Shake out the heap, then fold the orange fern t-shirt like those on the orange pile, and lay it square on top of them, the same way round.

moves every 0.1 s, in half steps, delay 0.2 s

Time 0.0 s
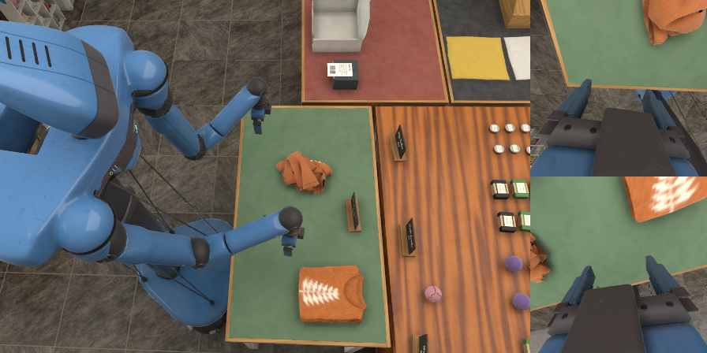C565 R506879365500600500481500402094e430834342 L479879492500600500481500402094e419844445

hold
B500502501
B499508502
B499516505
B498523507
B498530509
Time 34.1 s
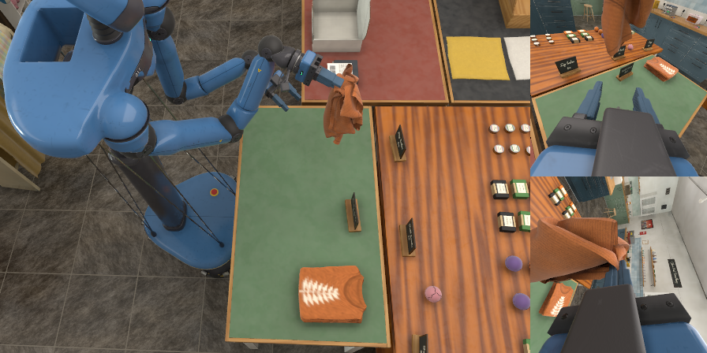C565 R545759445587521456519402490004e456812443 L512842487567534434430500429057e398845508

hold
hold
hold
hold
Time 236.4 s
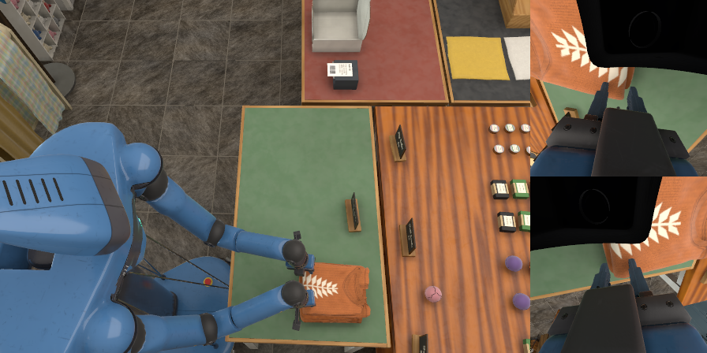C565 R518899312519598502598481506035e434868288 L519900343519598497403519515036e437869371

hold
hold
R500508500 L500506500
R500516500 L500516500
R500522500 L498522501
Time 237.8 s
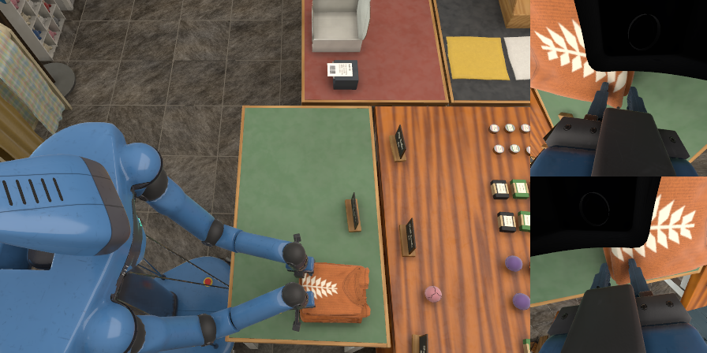C565 R518906313519598502598481506035e433869288 L519907343519598497403519515036e435870371

L500500500500500500504
hold
hold
R500500500498500501492 L500500500500500500494
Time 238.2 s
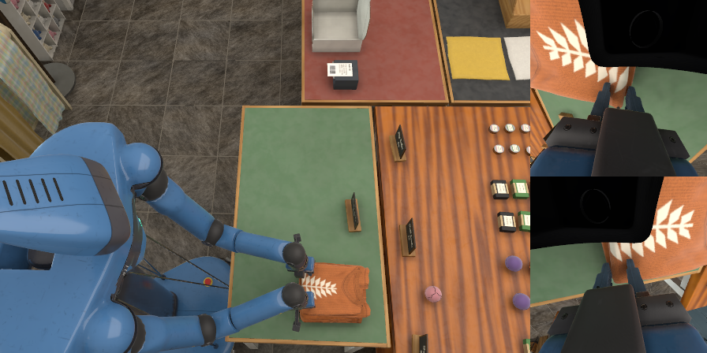C565 R518907312519598502598481506029e433869288 L519907343519598497403519515030e435870371

R503500501 L502500499
R504500501500500500495 L504500501501500502491
R506500500 L506498500
R508500499500500500492 L508498499500500500494
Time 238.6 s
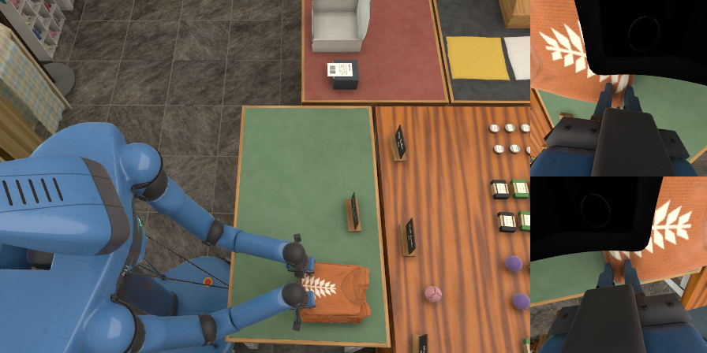C565 R518906313519598501598481506017e433869288 L520907342519598497403519515018e436870371

R506500500 L508500499
R506500498500500500497 L506500500500500500494
R506500498 L506500500500500500494
R506502498
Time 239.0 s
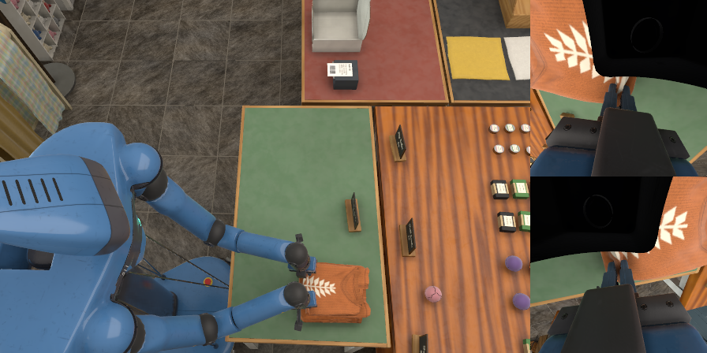C565 R519906313519598501598481506007e434868288 L521906342519598497403519515008e437869371

hold
hold
hold
L502502499
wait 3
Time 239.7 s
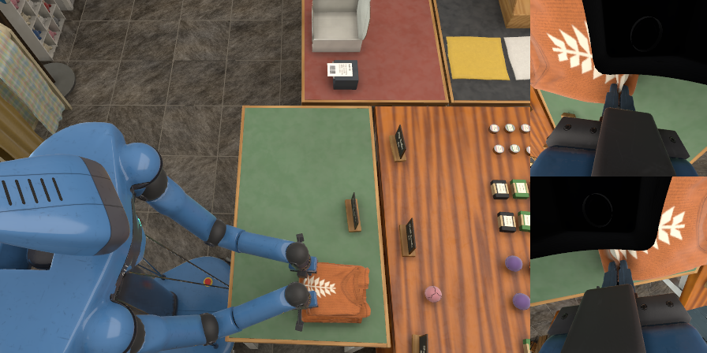C565 R520906312519598501598481506007e435868288 L522906342519598497403519515008e438869370

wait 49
R499496498 L498498501
R497492497 L496492499500498500500
R495494497 L493492498
R492494496500498500500 L490494495500498500500
R488496496 L485496494
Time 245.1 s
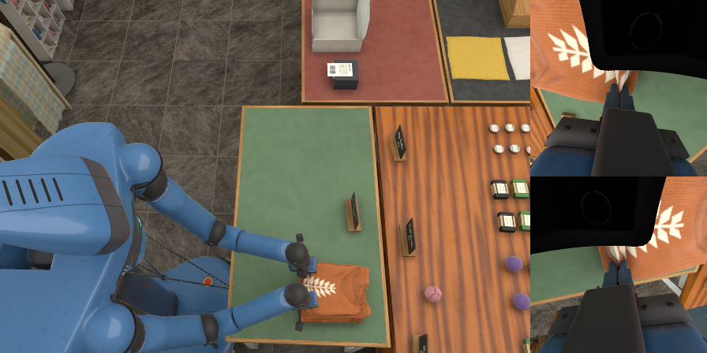C565 R520905312519598501598481506007e435868288 L521905342519598497403519514008e438869370

R485498494500498500500 L484498495500498500500
R484500495 L484500495
R484500495500498500500 L482500495500498500500
R486502496 L482502495
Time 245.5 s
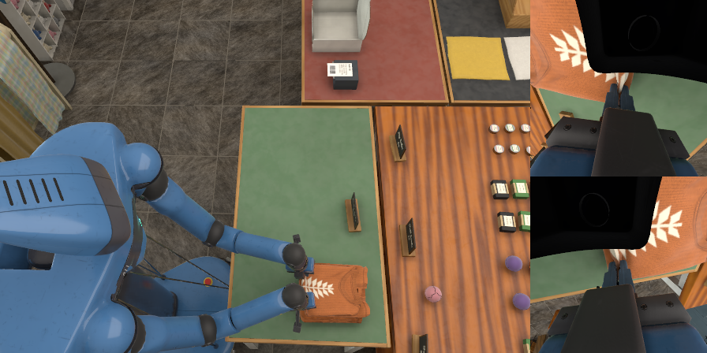C565 R518904311519598502598481508007e433869287 L518905341519598497403519513007e436870370

R488502496500498500500 L486502496500498500500
R492500496 L493500498
hold
hold
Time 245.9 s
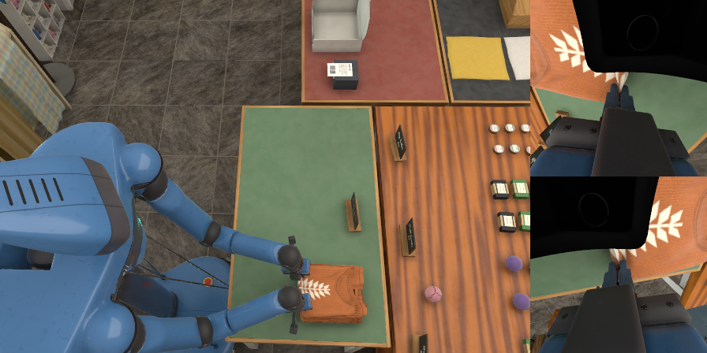C565 R514905310519598502598480509007e430871287 L515905340519598498403519512007e433871371

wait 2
R498500501500500500513 L498500501500500500513
R498502501500500500526 L498502501500500500526
R496500501 L496502499
R492500501500500500530 L492500501500500500530
R490498501 L490498501
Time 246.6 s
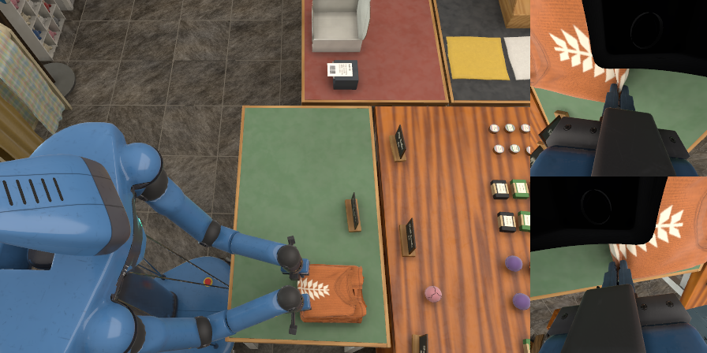C565 R514905310519598502598480509007e430871286 L515905340519598498403519511007e433871371

R490496501 L489496499
R492494501 L491494499
R494492500 L494492500
L498494501
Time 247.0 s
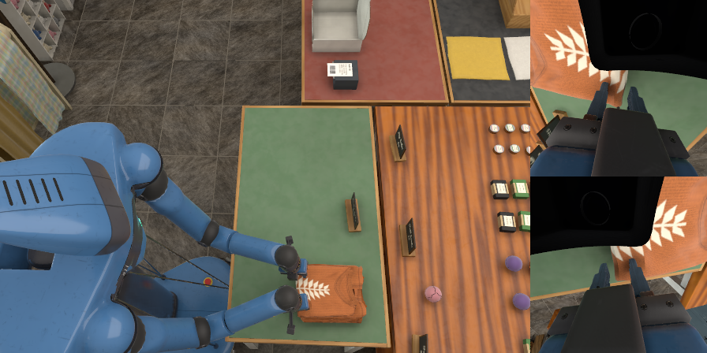C565 R512904310520598502598480509037e428871286 L513905340519598498403519511037e431871371

hold
L500498500
R500498500
R500494500 L500496500
R502476499 L502478499
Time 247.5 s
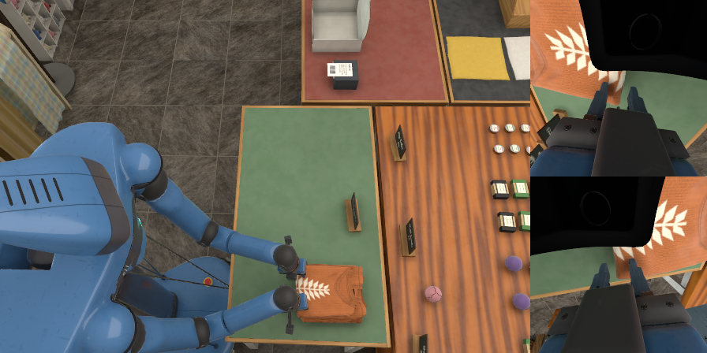C565 R511904310519598502598480509037e428871286 L512904340519598498403519511037e431872371

R506460498499500498495 L506458500499500498495
R515454499501500496500 L517452501501500496500
R529456499501500496485 L530458501501500496485
R554462497500502494500 L555464501500500494500
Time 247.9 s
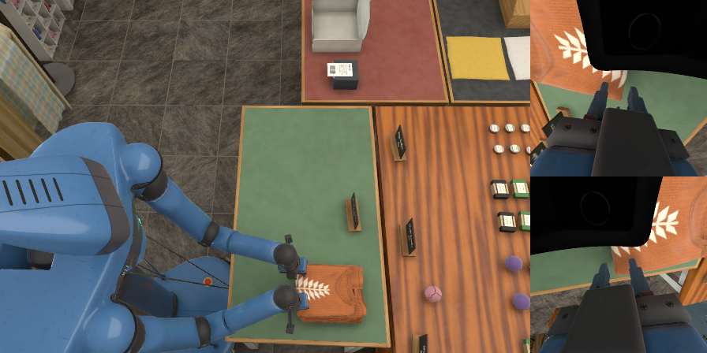C565 R512899310520598502597480509037e429871287 L513899340520598497403520511037e432871371

R577472498500502494477 L578470502500500494488
R587484497500500494500 L587482503498502494500
R587496497500500494495 L588496505498502494495
R583504498500502494500 L586506505499500492500
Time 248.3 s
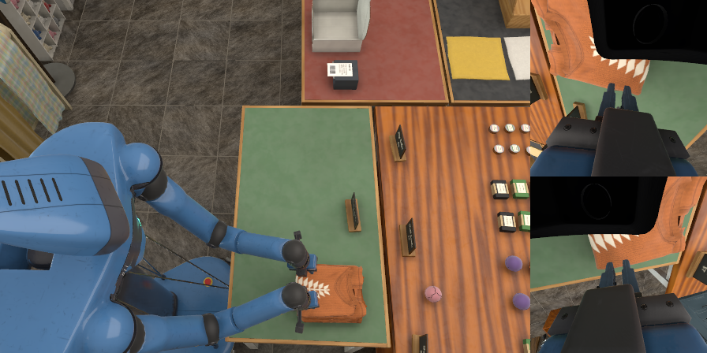C565 R523890310524597502597475508014e439866288 L524890340524597498404524512014e442866368

R581508497502502493500 L582510505499500492500
R571514498502502493500 L570514502
R558518498500500494500 L559518502498502494500
R544526498 L544526500
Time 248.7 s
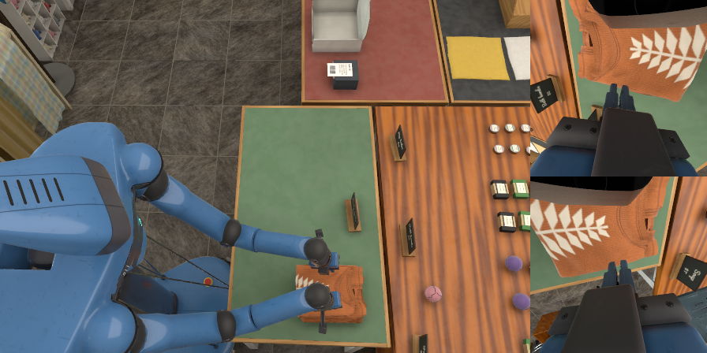C565 R543891309528596502596472508009e451858289 L543891342528596497405529512008e454858367

R529532499499500498503 L529530499499500498503
R515520499499500498503 L515520499500500500503
R502506499502500499503 L502506499499500498503
R497500499502500499503 L497500499499500498503
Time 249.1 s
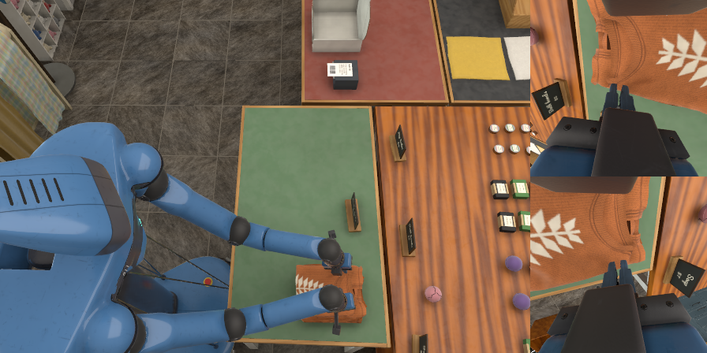C565 R553897309530595502595470508009e458852290 L554897342530595496406530513008e460853366

R497500499500500500503 L497500499502500499496
R498500501500500500495
hold
hold
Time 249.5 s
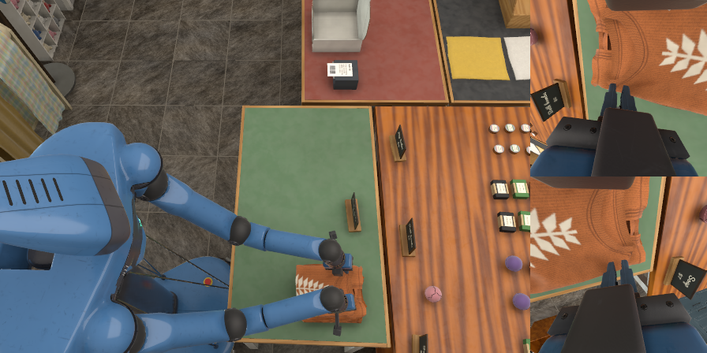C565 R553897309531595503595469508012e458852290 L554898342531595496406531513011e461853366

hold
R500498500 L498498501
hold
hold
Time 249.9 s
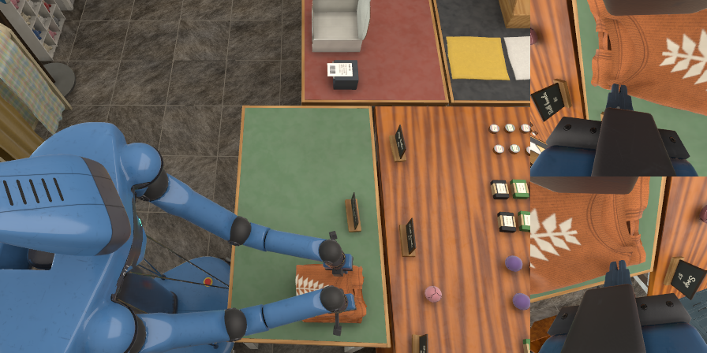C565 R553898309531595503595469507003e458852290 L554898342531595496406531513003e460853366

hold
R501504502 L502504499
R503508503 L504508499
R505510503 L504510499
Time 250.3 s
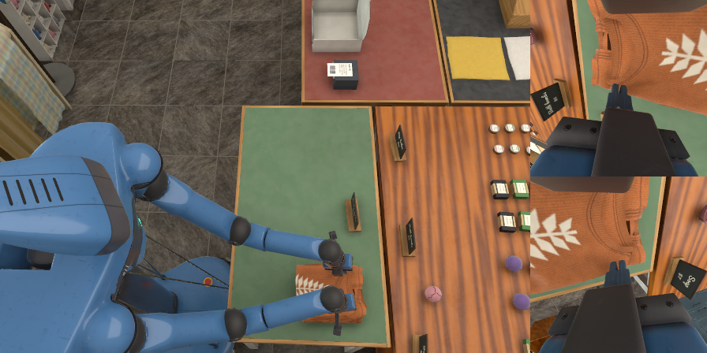C565 R553898309531595503595469507003e458852290 L554898342531595496406531513003e460853366

R504512501 L504512499
R504514501 L504516499
R504516501 L504516501
R504518501 L504518501
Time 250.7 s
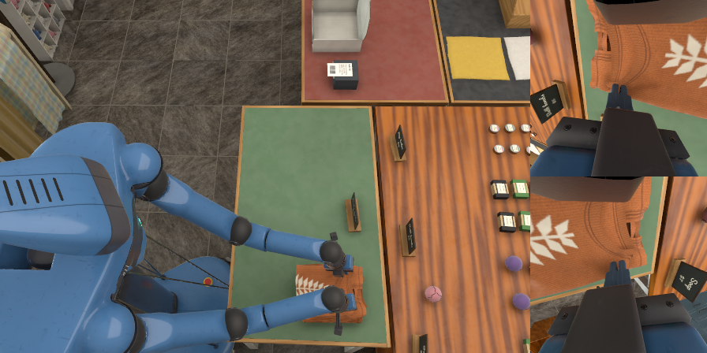C565 R554900309530595503595469508003e459851290 L555900341530595496406531513003e461852366

R504518501 L504518499
R504512501 L504512499
R506508500 L506506500
R508504499499500498497 L511502501
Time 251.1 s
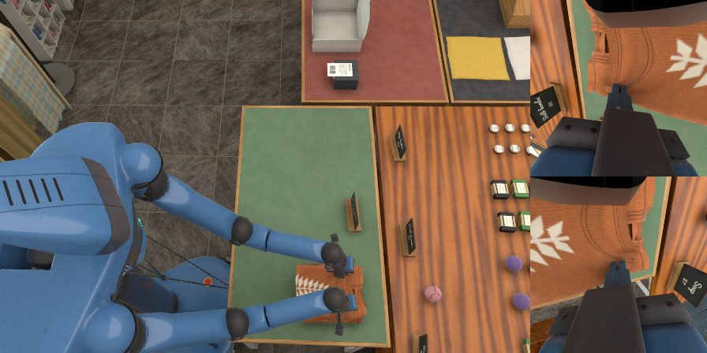C565 R556904309530595503595469508003e459851290 L556905341530595496406531513003e462852366

R513500500 L513500500
R515498499 L515500499
R514498498500500500509 L515500499
R508500499
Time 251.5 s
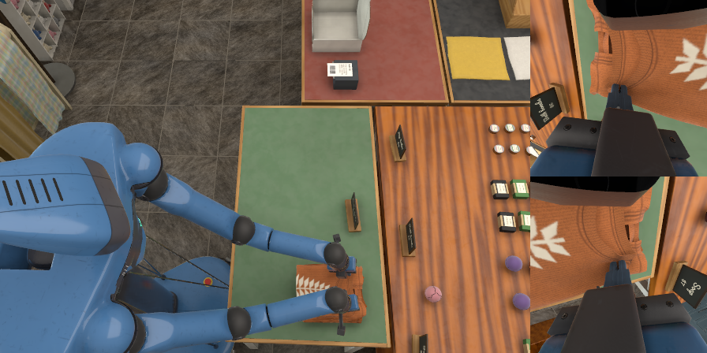C565 R558905309531595503595469508003e461849290 L559905341530595496406531513003e464850366

hold
hold
hold
hold
